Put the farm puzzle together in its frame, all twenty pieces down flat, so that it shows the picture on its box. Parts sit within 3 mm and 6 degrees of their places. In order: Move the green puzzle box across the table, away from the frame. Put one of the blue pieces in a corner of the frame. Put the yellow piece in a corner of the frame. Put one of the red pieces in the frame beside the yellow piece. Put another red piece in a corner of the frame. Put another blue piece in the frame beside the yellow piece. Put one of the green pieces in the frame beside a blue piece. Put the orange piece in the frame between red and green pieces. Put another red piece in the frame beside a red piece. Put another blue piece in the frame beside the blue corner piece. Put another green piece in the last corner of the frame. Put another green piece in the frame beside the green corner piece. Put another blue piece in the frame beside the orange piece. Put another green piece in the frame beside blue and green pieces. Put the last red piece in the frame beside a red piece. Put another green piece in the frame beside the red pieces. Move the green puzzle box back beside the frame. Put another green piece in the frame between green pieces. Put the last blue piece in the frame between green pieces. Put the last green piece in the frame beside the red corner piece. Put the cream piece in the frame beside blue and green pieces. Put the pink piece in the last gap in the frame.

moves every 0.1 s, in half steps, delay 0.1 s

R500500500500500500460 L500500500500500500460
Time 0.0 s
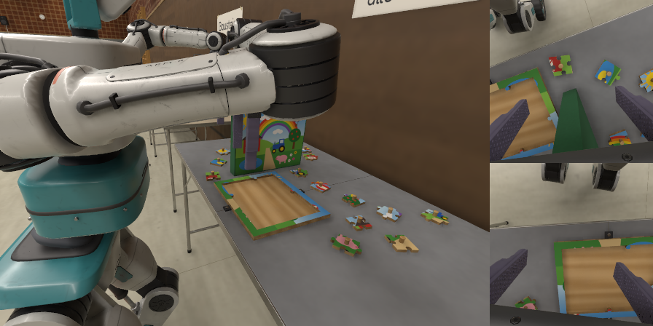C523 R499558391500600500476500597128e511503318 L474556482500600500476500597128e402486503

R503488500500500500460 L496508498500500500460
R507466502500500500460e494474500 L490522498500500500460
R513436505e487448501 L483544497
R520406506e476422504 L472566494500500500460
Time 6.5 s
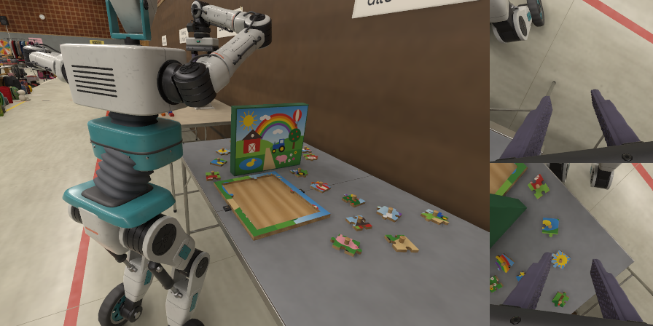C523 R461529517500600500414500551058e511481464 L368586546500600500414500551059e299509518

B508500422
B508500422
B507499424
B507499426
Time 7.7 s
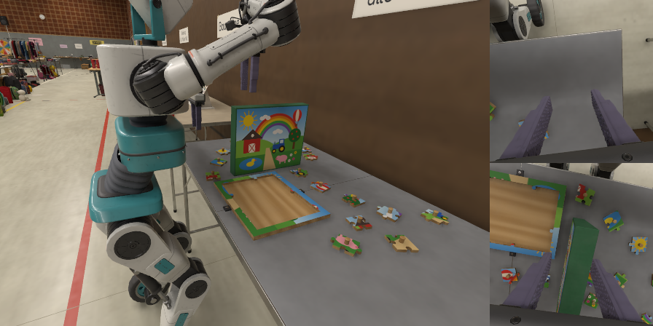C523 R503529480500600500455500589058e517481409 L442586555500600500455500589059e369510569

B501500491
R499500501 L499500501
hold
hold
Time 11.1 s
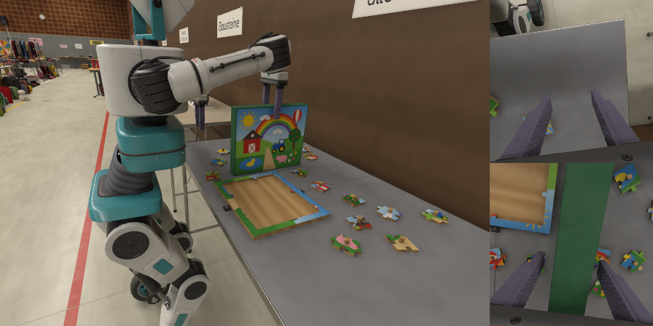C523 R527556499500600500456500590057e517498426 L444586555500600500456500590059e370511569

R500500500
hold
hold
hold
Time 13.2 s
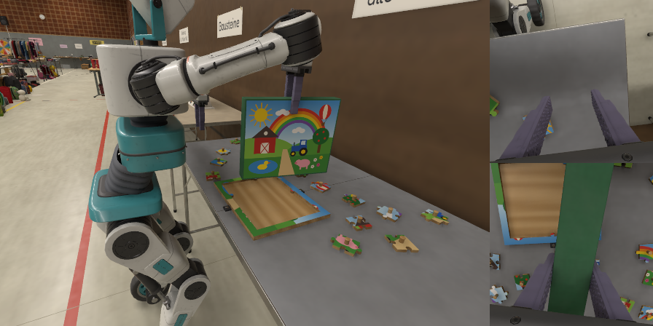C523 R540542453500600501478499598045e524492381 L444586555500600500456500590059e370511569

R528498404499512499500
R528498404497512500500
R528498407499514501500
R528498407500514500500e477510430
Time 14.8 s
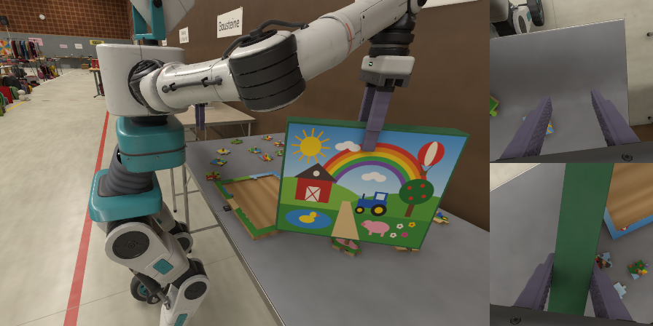C523 R565542368500600501519499598045e505505334 L444586555500600500456500590059e370511569

R529498406499514499500
R526498409499514499500
R524498416499512499500
R523498426499510499500
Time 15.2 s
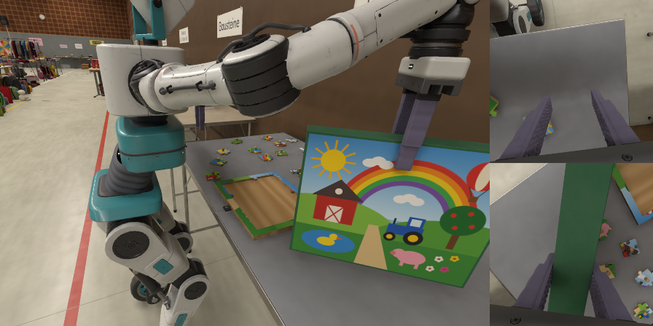C523 R571542348500600501529499596045e504506333 L444586555500600500456500590059e370511569

R518498441497508500500
R514498456497506500500
R511504471499504499500
R507514482
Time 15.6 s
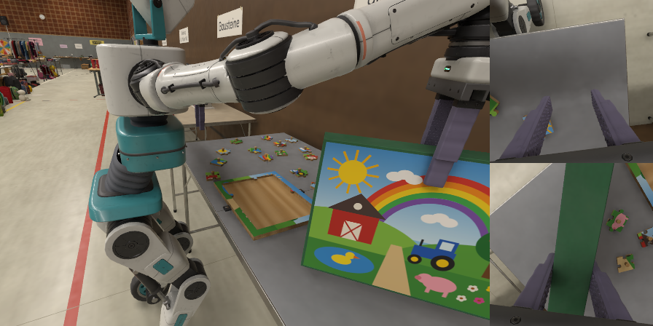C523 R574543337500600500534500594045e505505334 L444586555500600500456500590059e370511569

R504528493500502500500
R500538500
R499538501
R500534500
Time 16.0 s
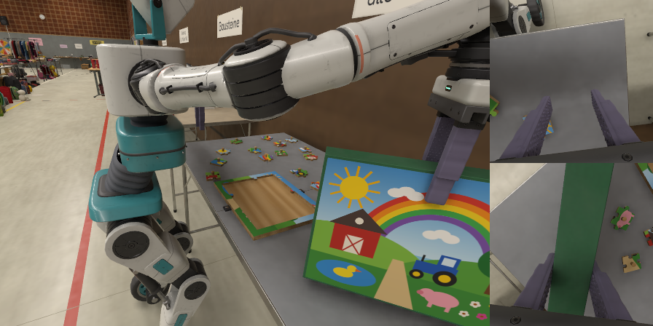C523 R574550336500600500534500594045e504508332 L444586555500600500456500590059e370511569

R501526501
R500518503
R500510500
R499506499
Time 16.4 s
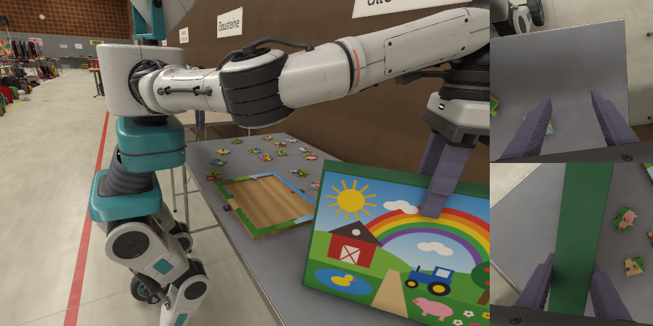C523 R575555336500600500534500594045e503510331 L444586555500600500456500590059e370511569

hold
R500500500
hold
R500500500500500500540
R500500500500500500540
R499500501500500500540
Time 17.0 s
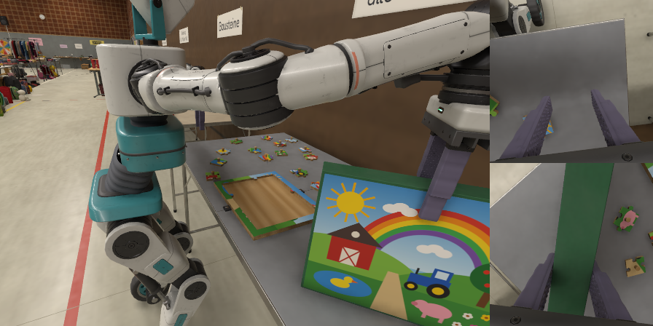C523 R575556336500600500534500594045e503510331 L444586555500600500456500590059e370511569

R500500500500500500540
R500500500500500500529
hold
hold
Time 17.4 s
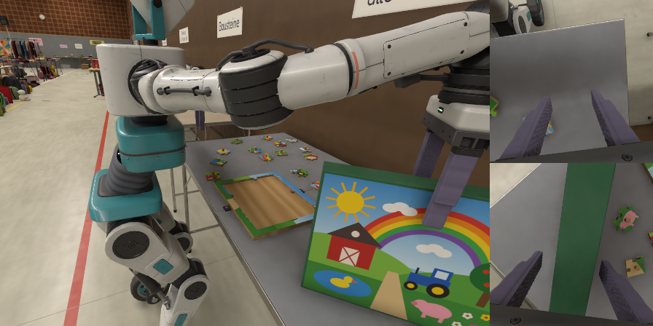C523 R575556336500600500534500594085e503510331 L444586555500600500456500590059e370511569

hold
hold
hold
hold
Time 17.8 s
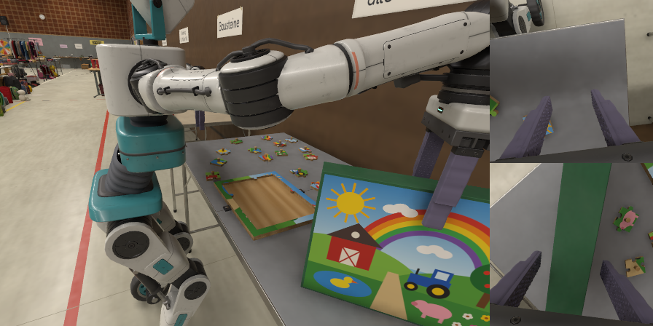C523 R575556336500600500534500594088e503510331 L444586555500600500456500590059e370511569

hold
hold
hold
hold
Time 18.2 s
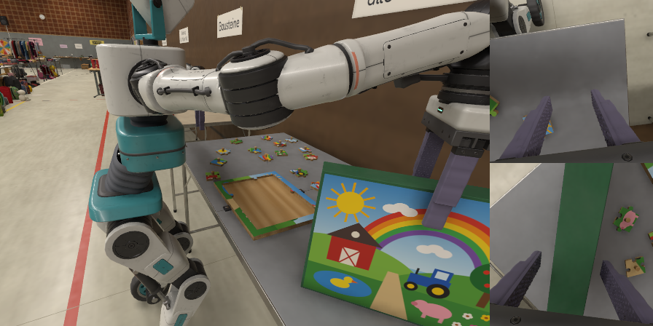C523 R575556336500600500534500594088e503510331 L444586555500600500456500590059e370511569

hold
hold
hold
hold
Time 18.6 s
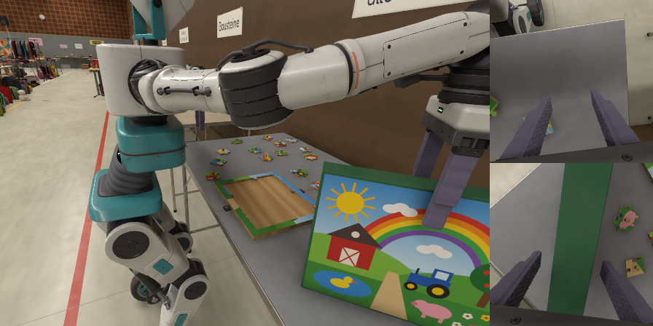C523 R575556336500600500534500594088e503510331 L444586555500600500456500590059e370511569

hold
hold
R500484500 L490502504
R500468500 L483504508e482470490
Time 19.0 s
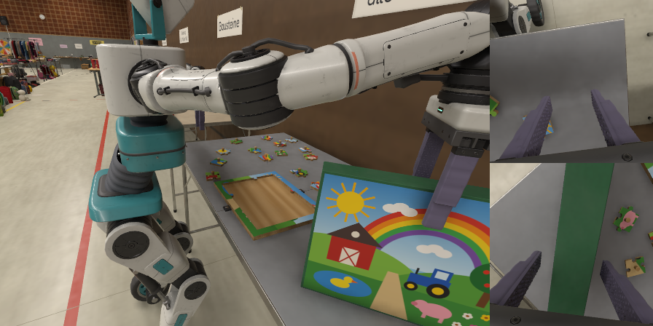C523 R575555336500600500534500594088e503510332 L443587555500600500456500590059e370509569

R500462500 L476506512
R500456500e504478510 L453512520
R500450500 L430516528
R500446500 L416520531
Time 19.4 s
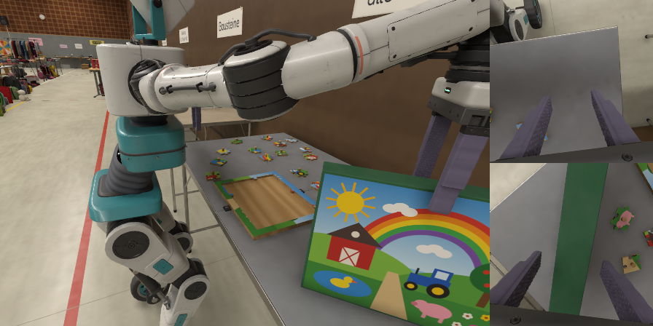C523 R575546336500600500534500594088e505505334 L435589559500600500456500590059e364491562

R501446507500500500470 L412526529
R508448534499504499500e515464524 L426526518
R513452563497506500500e516456534 L448524506
R514458564499506501500e516460537 L469522494
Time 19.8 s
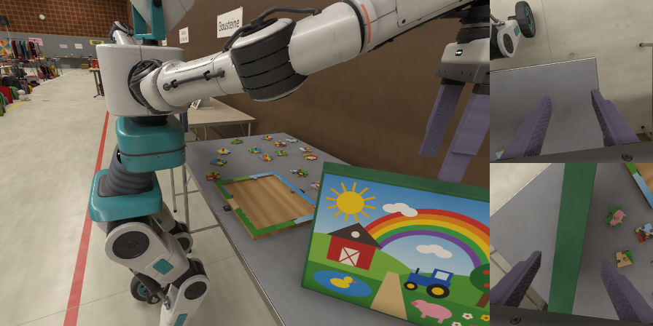C523 R576534341501600500536500593085e508497340 L418594563500600500456500590059e358481552

R512470547e512474530 L489520480
R505486523501502499500e505486511 L511518465
L532516453
L555514439
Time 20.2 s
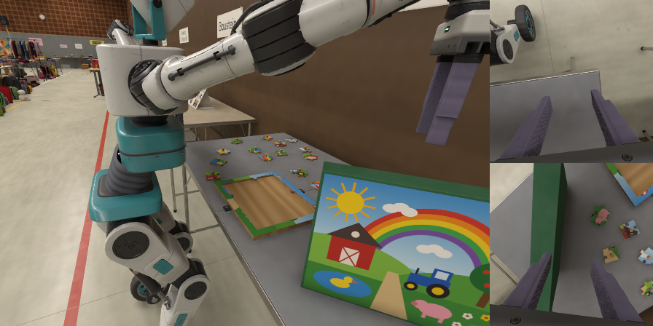C523 R577529350500600500539500592058e509494344 L417599558500600500456500590059e361484556

L571514432
L571510438
L563506445
R500500500 L559504449
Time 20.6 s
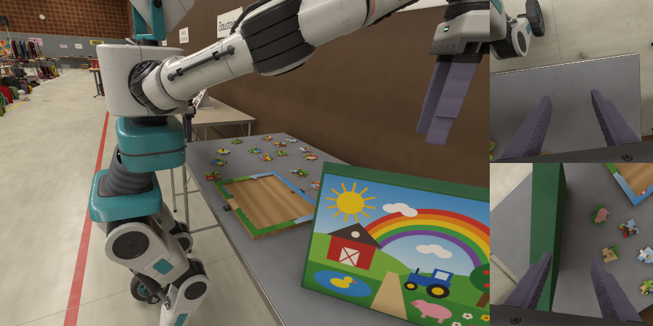C523 R578529350501600500539500592058e509494344 L432601544500600500456500590059e367510568

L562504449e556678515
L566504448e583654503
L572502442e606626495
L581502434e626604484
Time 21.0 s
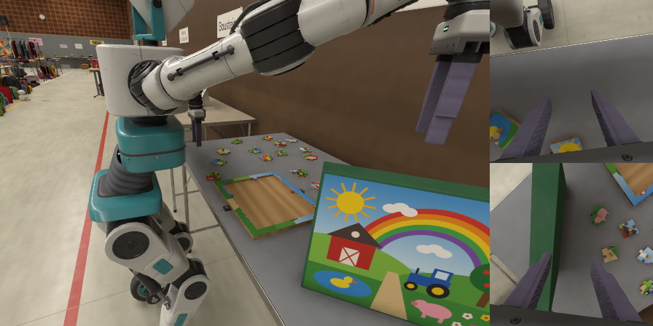C523 R577529350501600500539500592058e509494344 L444602534500600500456500590059e378537570

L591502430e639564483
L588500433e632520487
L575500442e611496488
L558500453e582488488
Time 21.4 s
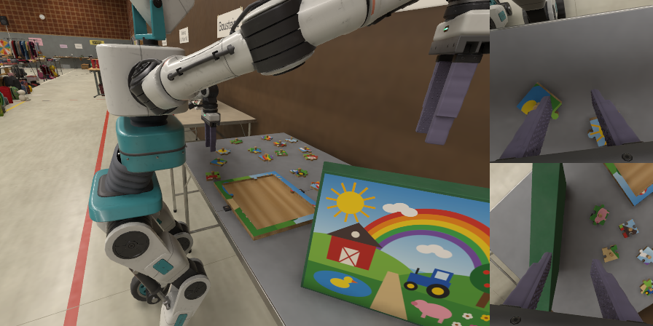C523 R578529350501600500539500592058e509494344 L465602518499600501456499590059e414552566

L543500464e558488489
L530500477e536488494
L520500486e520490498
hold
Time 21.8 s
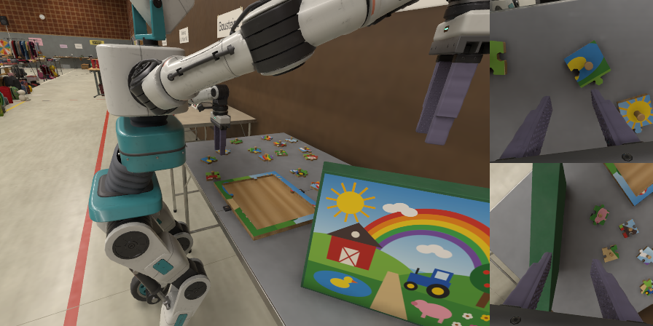C523 R578529350501600500539500592058e509493344 L474602511500600501456499590059e424549564

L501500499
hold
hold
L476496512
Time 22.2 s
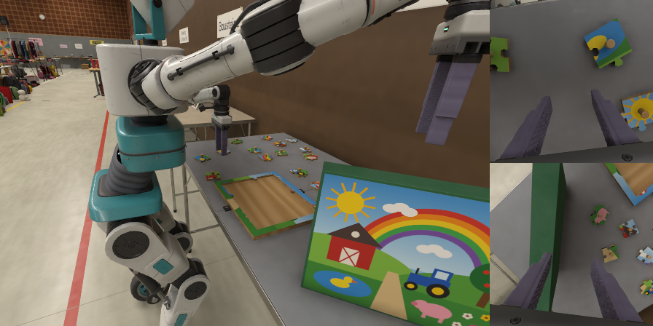C523 R578529350501600500539500592058e509493344 L475602511500600500456500590059e424549564

L447494526
L426498535
L419502539
L437504530
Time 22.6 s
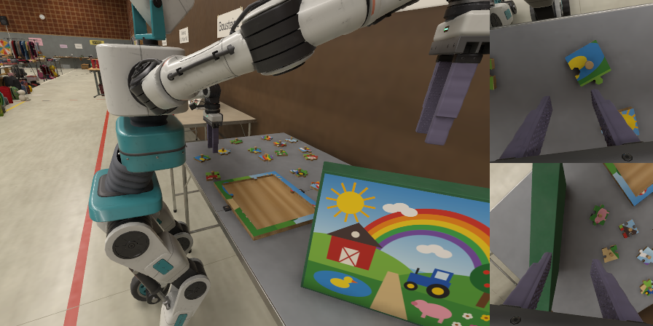C523 R578529350501600500539500592058e509493344 L460601518500600500456500590059e407544570

L460504519
L481502509
hold
hold
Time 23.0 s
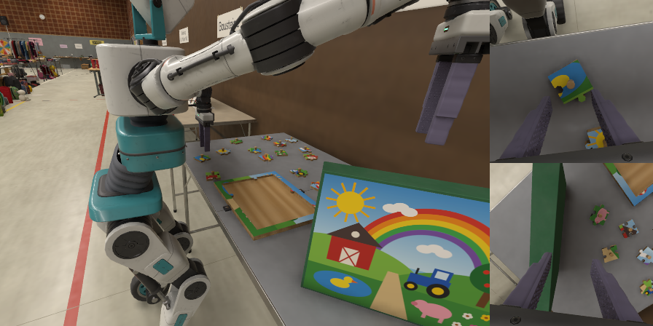C523 R578529350501600500539500592058e509493344 L455602520500600500456500590059e400542571

L494512497500500500466
L487524495
L485532495
L487534495
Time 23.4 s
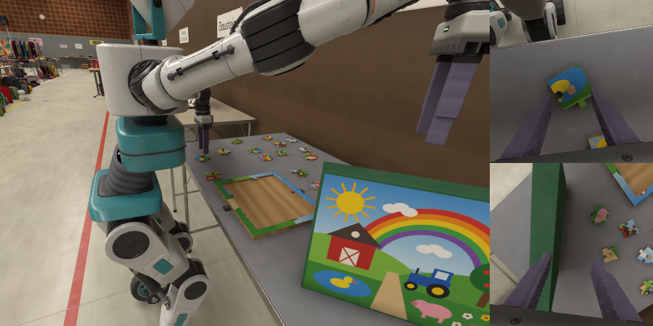C523 R578529350501600500539500592058e509493344 L452606519500600500456500590058e398543571

L492528497
L496522498
L500516500
L500510500
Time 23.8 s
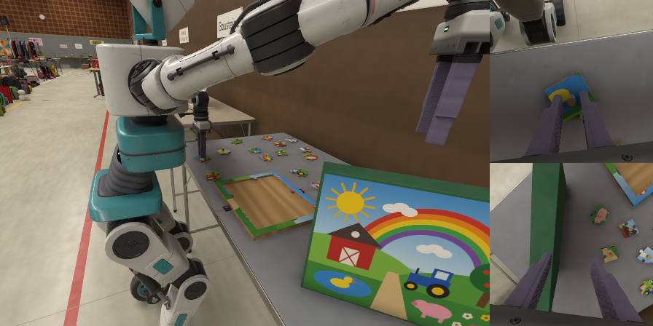C523 R578529350501600500539500592058e509493344 L451612519500600500456500590025e396545570

L500508500
L500508500
L500508500
L500508500
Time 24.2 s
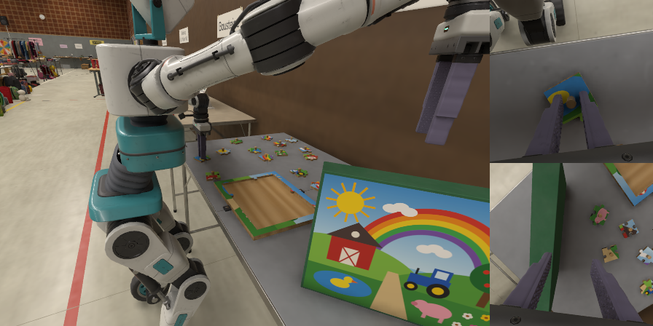C523 R577529350501600500539500592058e509493344 L451613519500600500456500590025e396545570

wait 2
L500504500
L499498499500500500475
hold
L500498500
hold
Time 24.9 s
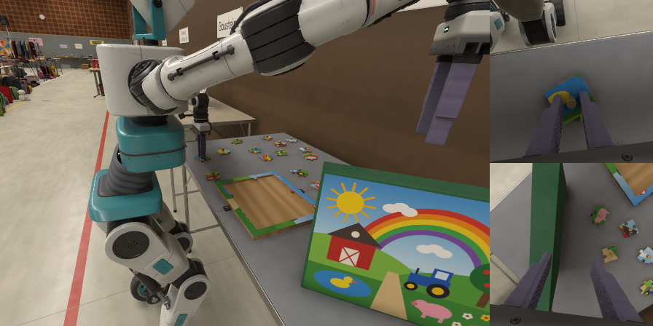C523 R578529350501600500539500592058e509494344 L451613519500600500456500590025e396545570

hold
hold
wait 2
L500480500
L501460499
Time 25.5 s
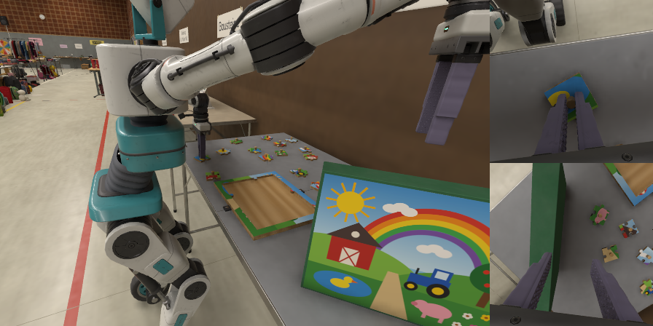C523 R578529350501600500539500592058e509493344 L451612519500600500456500590012e396544571

L507448487500502500500
L515446472499504501500
L527458452500508503500e582516490
L535474436500510500500e605514480
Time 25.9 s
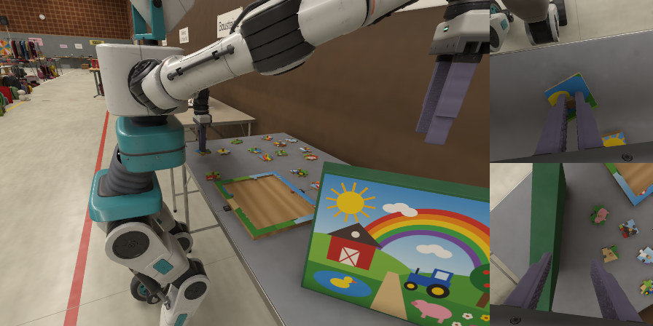C523 R577529350501600500539500592058e509494344 L454601515500600500458500591012e407545570

L544488419500512500500e624502470
L550496405500514500500e634484463
L554500404499516499500e628480446
L553500402497516500500e615482437
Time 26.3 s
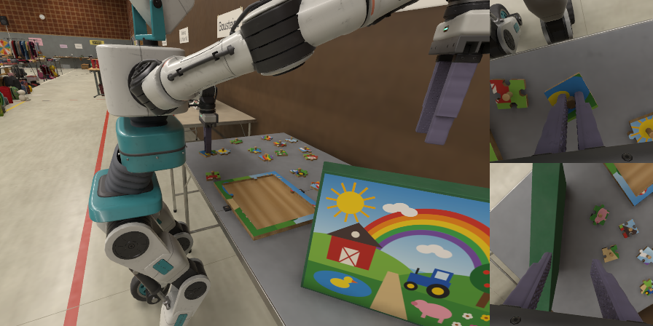C523 R578529350501600500539500592058e509494344 L464598496500600501468499595012e436543561

L553500402497514500500e603482429
L554500404499514499500e591490421
L553502402499516499500e577500415
L552504404499516499500e566502412
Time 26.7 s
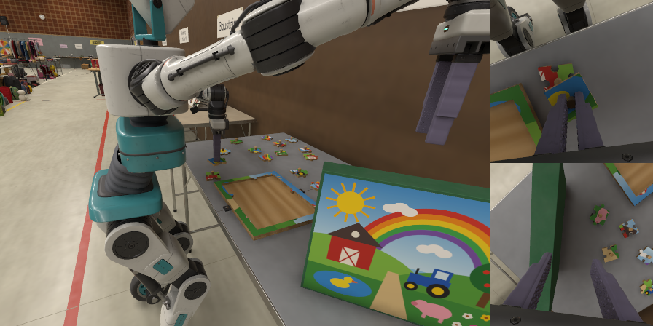C523 R578529350501600500539500592058e509494344 L476598474499600501479499598012e458541543

L549506412497514497500
L544510422497512497500
L534516437499508499500
L527520452499506499500
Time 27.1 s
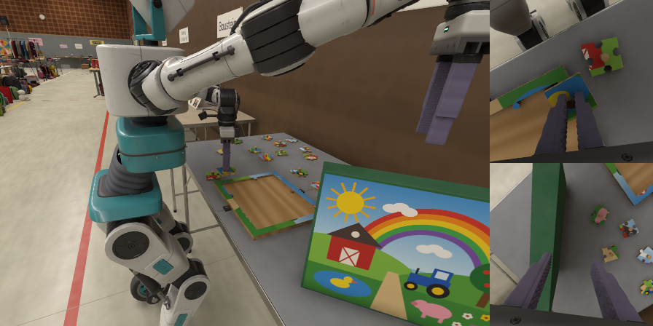C523 R578529350501600500539500592058e509494344 L486600456500600501489499599012e468541526

L519518468496506498500
L512514480
L504518493
L501524499500500500500
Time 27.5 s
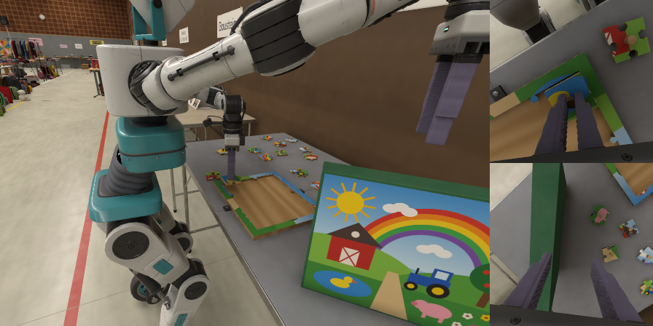C523 R578529350501600500539500592058e509494344 L490604449500600500492501600012e468543522

L500520500
L500510500
L500504500
hold
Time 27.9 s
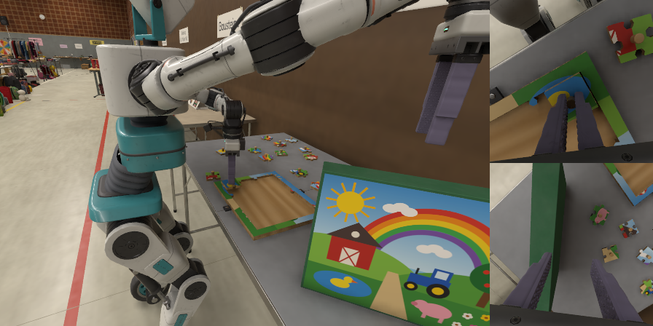C523 R578529350501600500539500592058e509494344 L490608449500600500492500600012e468545521

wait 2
L500500503
L501502504
L503506503
L501508501
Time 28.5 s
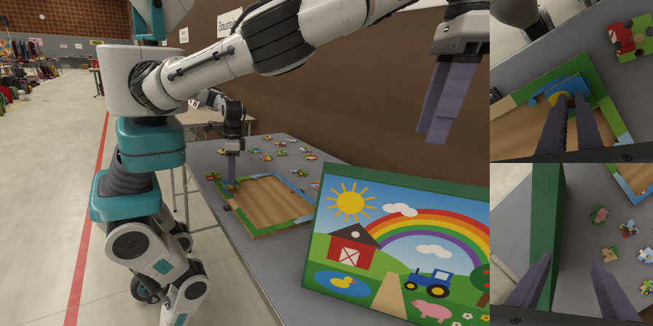C523 R578529350501600500539500592058e509494344 L490608450500600500492500600012e468545522

L500510500
L500510500
L500510500
L500510500
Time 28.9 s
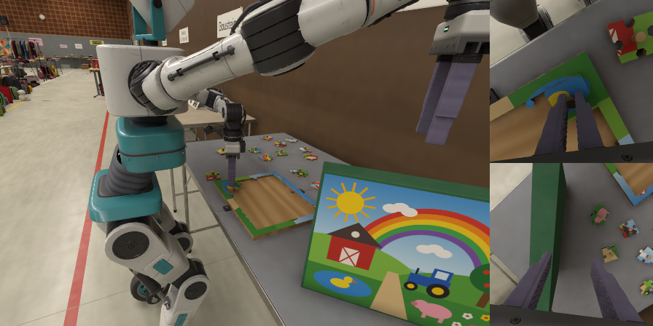C523 R578529350501600500539500592058e509494344 L490610450500600500492500600012e467546522

hold
L500500500500500500518
hold
hold
hold
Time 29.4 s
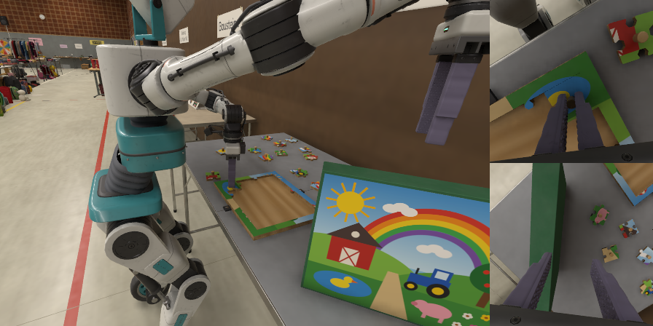C523 R578529350501600500539500592058e509494344 L490611450500600500492500600012e467546522

hold
hold
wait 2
L500474500
L500450503500500500528
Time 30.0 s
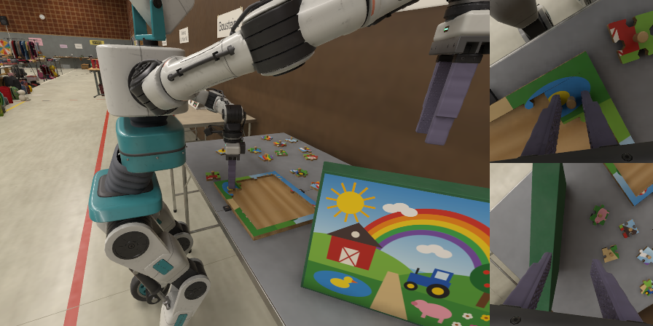C523 R578529350501600500539500592058e509494344 L490610450500600500492500600030e468545522

L498446516
L496452531
L493464554e488476548
L491480578
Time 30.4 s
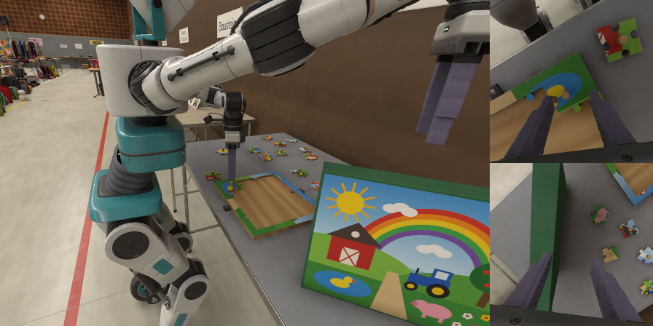C523 R578529350501600500539500592058e509494344 L489599455500600499492501600058e467540529

L489490596
L488496609501500501500
L488500614
L488502614
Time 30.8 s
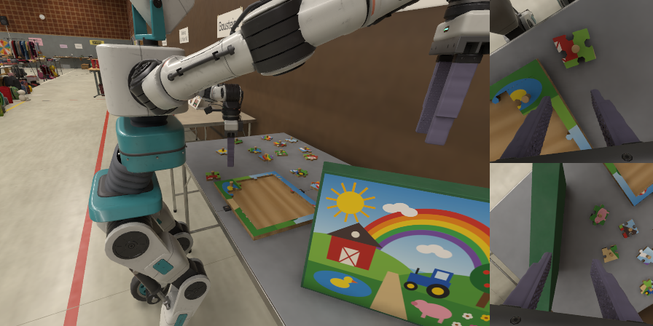C523 R578529350501600500539500592058e509494344 L487597477500600499492501600058e454538548

L485502614
L486500616
L488500614e417478560
L486500613
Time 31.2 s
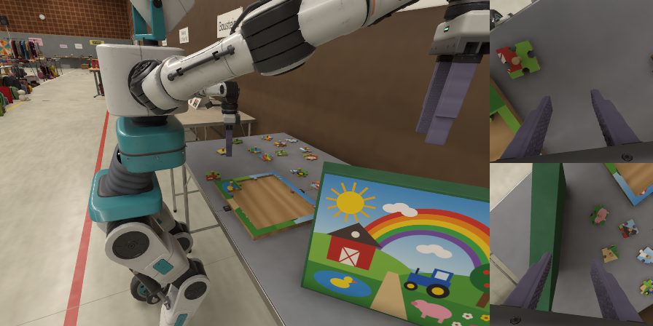C523 R578529350501600500539500592058e509493344 L484597503500600499492501600058e435535564

L488502614
L486504613
L489506604
L491510592
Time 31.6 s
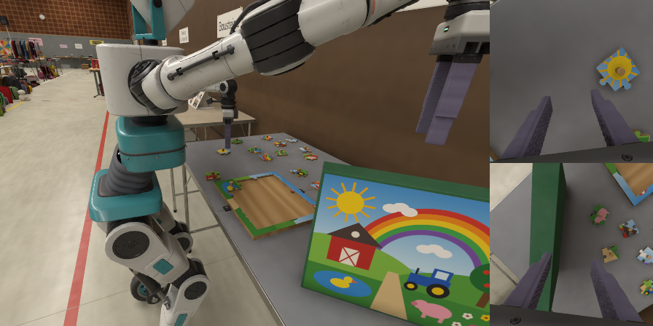C523 R578529350501600500539500592058e509493344 L481598528500600499492501600058e417532572

L491514572
L493514556
L495512538
L497510523
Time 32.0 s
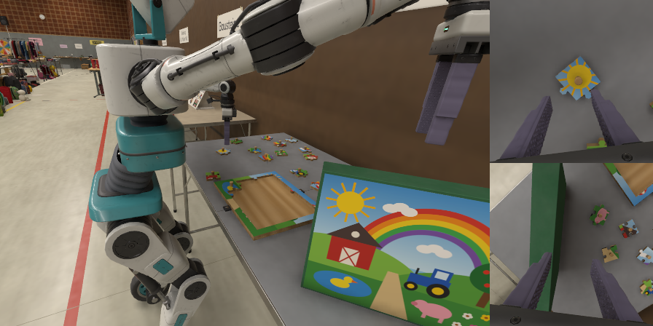C523 R578529350501600500539500592058e509493344 L479600543500600500492500600058e410531573

L500506511
hold
hold
hold
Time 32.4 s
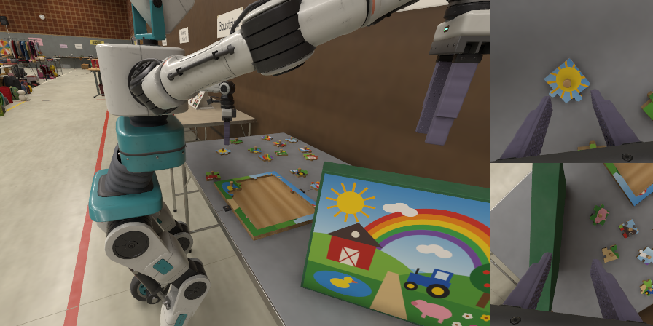C523 R578529350501600500539500592058e509493344 L479602545500600500492500600058e409531573

L492512497500500500467
L483526494
R500500500 L482534495
L485534495
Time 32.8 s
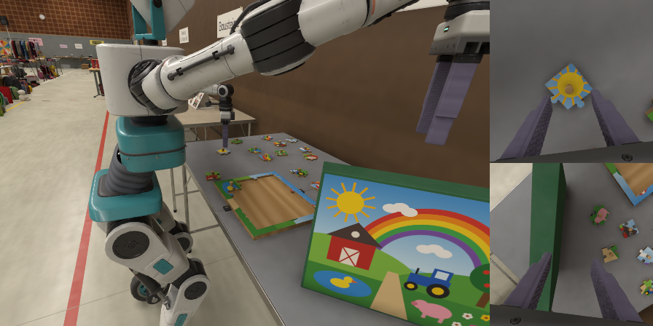C523 R578529350501600500539500592058e509493344 L476606545500600500492500600039e407533573

L489530497
L494524500
L499518499e499498501
L500510500
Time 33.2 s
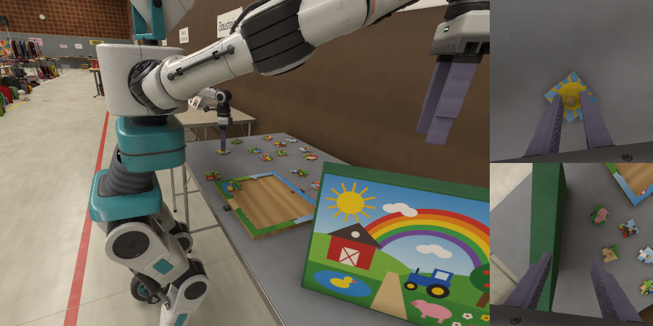C523 R578529350501600500539500592058e509494344 L474612544500600500492500600025e406534573

hold
hold
L500500500500500500475
hold
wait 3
